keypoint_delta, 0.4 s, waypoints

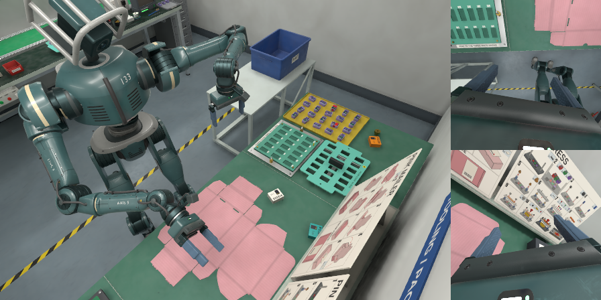R -81 739 295, 71 27 -66, -28 -75 -60, 110. L -30 696 798, 0 100 0, -84 0 -55, 110. Base. Camera 1755, -4 74 67, 100 6 0

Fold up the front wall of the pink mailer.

R466523474481534535411647490 L500500500 B500500500
